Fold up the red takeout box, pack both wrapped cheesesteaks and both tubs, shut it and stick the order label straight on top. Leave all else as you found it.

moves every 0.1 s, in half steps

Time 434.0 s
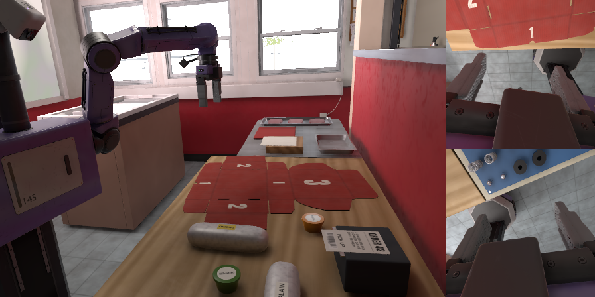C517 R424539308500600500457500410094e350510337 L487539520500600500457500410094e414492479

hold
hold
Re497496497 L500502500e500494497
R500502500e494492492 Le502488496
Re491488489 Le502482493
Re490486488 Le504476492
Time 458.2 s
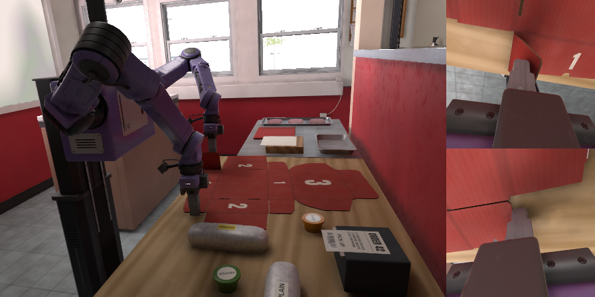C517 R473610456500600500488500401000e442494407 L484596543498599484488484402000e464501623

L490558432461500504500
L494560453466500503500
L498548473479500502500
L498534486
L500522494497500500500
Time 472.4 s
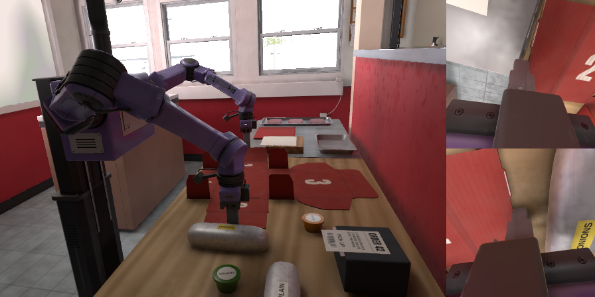C517 R500610432500600499487499401000e441506399 L521598586500600501487501401000e459512632

L490460432481500503500e500498500
L489470425467500504500
L488460421458500506500
L491436421455500506500
L487422411455500506500
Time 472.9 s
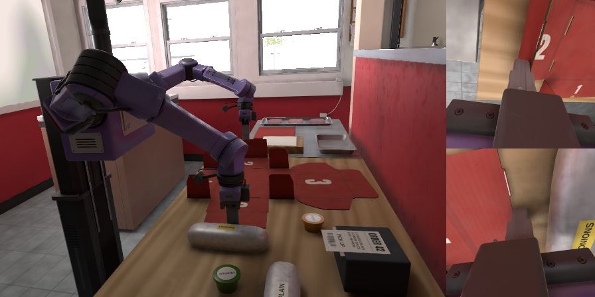C517 R500610433500600500487500401000e441506399 L519587569497597475487475404000e457511633

L484430398458500506500
L482450386470500505500
L483470384481500503500e534482466
L482492386e545480454
L485508395e547478447
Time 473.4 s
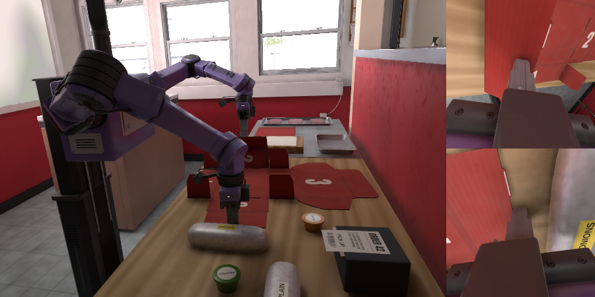C517 R500610433500600500487500401000e441507399 L516578544494591459488458410000e462508627

L486518412e544484450
L490518432
L494484455
L496446474500500500500
L497426481507500499500
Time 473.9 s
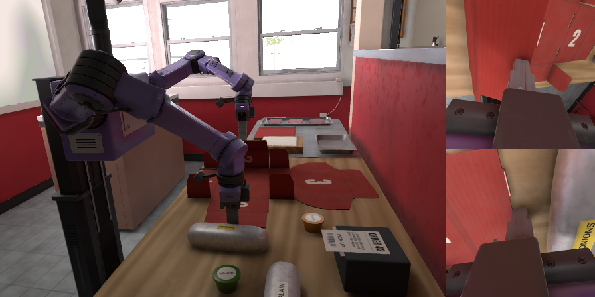C517 R500610433500600500487500401000e441506399 L514574531494591459488458410000e469503619

L497432481516500497500
L498448479523500496500
L499472480527500495500e510458447
L501534492e520492462
L501598504510500499500e529526481
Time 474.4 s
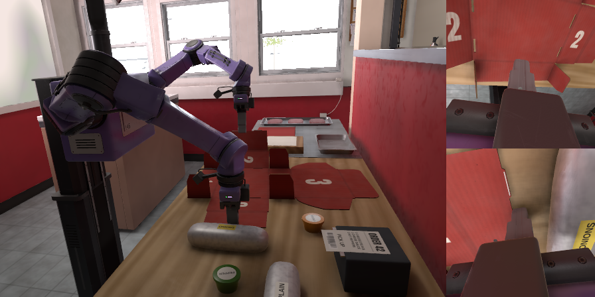C517 R500610433500600501487501401000e441507399 L513570527497597474487474404000e470493609

L503640513e533548490
L502650514e535556489
L502652514e535560486
L500644513e534560484
L499612508e525550486
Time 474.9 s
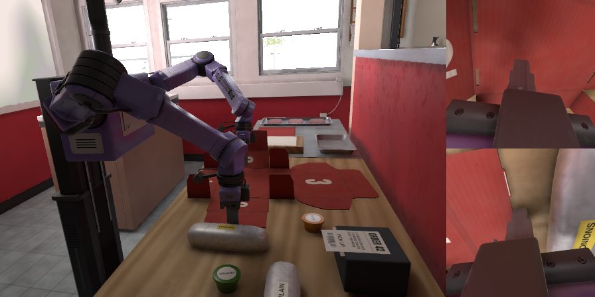C517 R500610433500600500487500401000e441507399 L514604530496597475488475404000e479506606

L500572506
L501534502
hold
L501512502
L501512502500500500500
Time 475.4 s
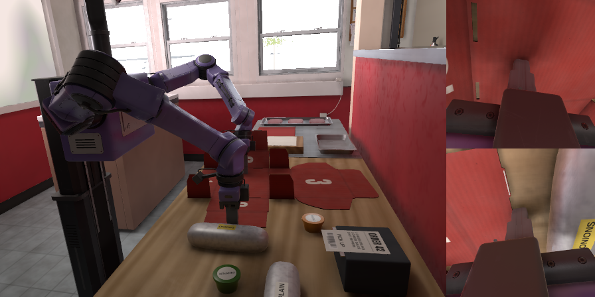C517 R500610433500600500487500401000e441507399 L514609530497597475487474404000e481510605

hold
hold
R503502503
R504502507500502500500
hold
R504498507
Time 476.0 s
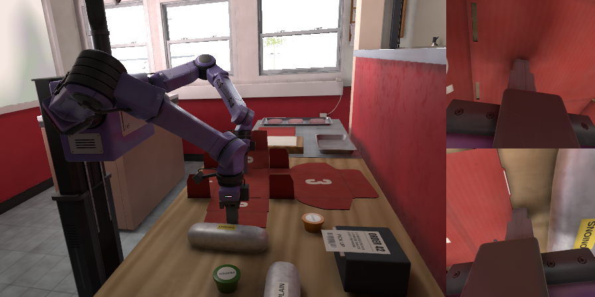C517 R500610433500600500486500401000e441506399 L514609530497597475487475404000e481510605

R504488507
R503472510
R504454517
R506442526e488476502
R508440540503500500500e495476507
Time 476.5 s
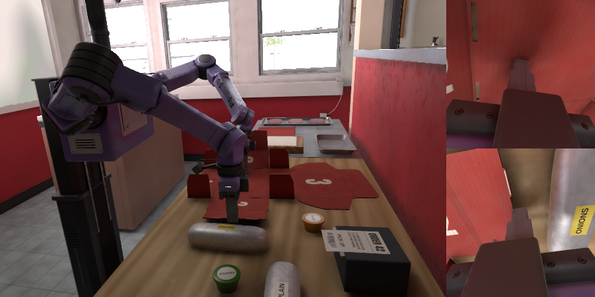C517 R500603435500600499486499401000e439503400 L514609530497597475487475404000e481509605

R510446555507500499500e501480510
R513462565519500497500e500494503
R514472575531500497500e494512490
R515460579540500495500e483518480
R516436578543500492500e476512478
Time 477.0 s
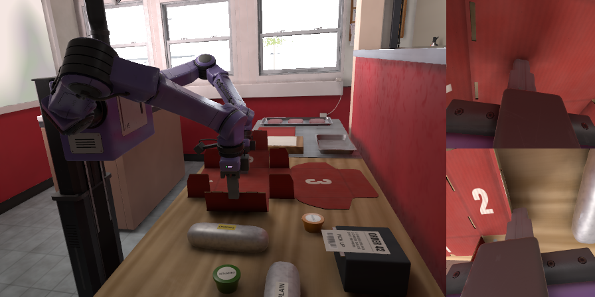C517 R502592449502599515486515402000e438501399 L514609531497597475487475404000e481509605

R517422588545500491500e480508483
R519430602542500494500e499506496
R522452612530500495500e526502518
R522472615517498499500e545492538
R520492614e557490552
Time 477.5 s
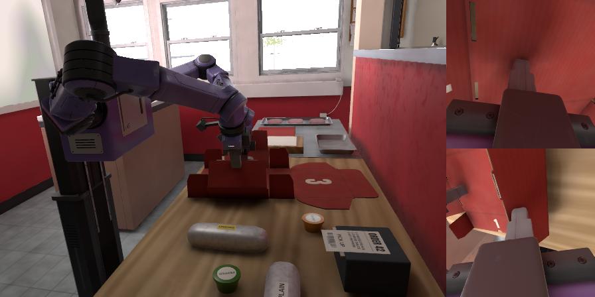C517 R506578472506591540487541410000e440502401 L514609531497597475487475404000e481510605

R520508607504500499500
R515520589
R513518568
R509486542
R508448525498500501500 L500508497500504500500
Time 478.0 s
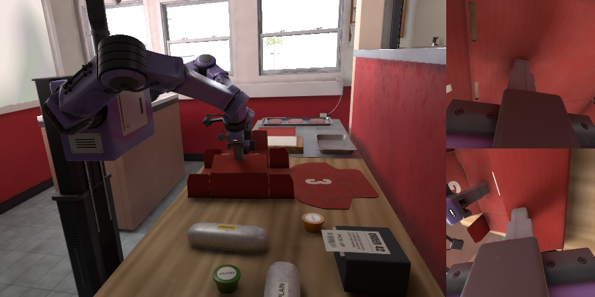C517 R508579491506591542487542410000e450499412 L514609531497597475487475404000e481509605

R506428516493500501500 L502490496509520498500
R506434519484500503500e500458537 L500468494517538496500
R504450520477500504500 L503448495523552493500
R503464519473500505500 L503440495523552491500
R500480513480500504500 L502458496516536494500
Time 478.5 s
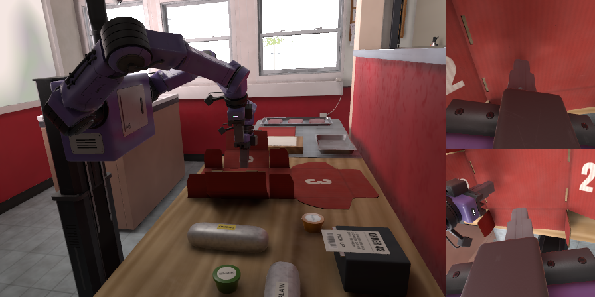C517 R510565496504595530486530406000e450490422 L514601530495599489460488409000e481504599

R500492506 L502480499
L500496500
hold
hold
hold
